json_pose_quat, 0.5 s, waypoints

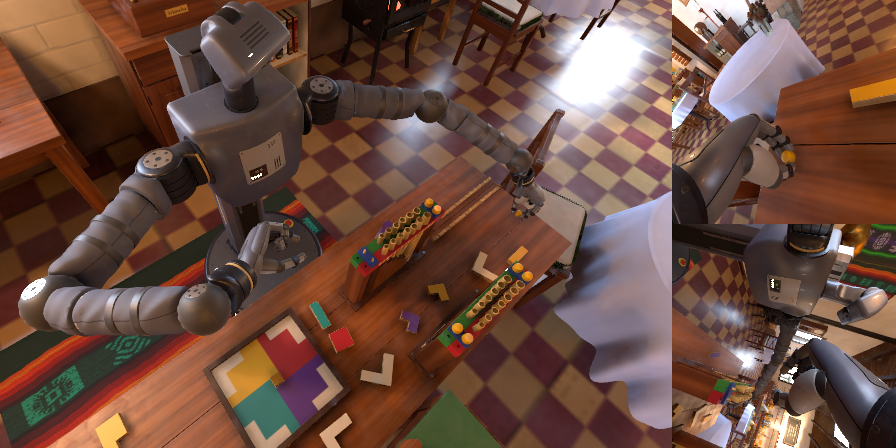R 420 -122 1120, 31 84 -44, -93 35 2, 14, tips 15 27 124, 15 67 125, 6 43 74, -10 40 66, -21 39 60. L 633 657 780, 0 -1 -100, -87 -50 0, 12, tips 15 -31 124, 25 -59 125, 6 -58 125, -10 -40 60, -21 -40 54. Base. Camera 685 -313 1730, -36 40 -84, 65 75 8
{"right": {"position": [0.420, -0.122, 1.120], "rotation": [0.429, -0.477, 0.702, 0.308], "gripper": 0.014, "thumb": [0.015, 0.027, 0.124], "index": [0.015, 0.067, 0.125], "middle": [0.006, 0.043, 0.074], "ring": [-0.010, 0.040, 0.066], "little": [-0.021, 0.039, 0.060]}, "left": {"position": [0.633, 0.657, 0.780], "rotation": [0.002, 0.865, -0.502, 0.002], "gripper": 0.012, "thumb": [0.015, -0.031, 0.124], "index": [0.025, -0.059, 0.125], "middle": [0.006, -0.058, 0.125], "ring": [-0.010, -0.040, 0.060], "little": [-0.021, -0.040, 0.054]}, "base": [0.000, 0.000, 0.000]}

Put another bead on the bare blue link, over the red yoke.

{"right": {"position": [0.419, -0.122, 1.120], "thumb": [0.015, 0.026, 0.124], "middle": [0.006, 0.044, 0.074], "little": [-0.021, 0.039, 0.059]}, "left": {"position": [0.623, 0.608, 0.840], "rotation": [0.002, 0.830, -0.558, 0.001], "gripper": 0.000, "thumb": [0.016, -0.041, 0.122], "index": [0.023, -0.052, 0.123], "middle": [0.006, -0.053, 0.124], "ring": [-0.010, -0.042, 0.056], "little": [-0.022, -0.042, 0.051]}}
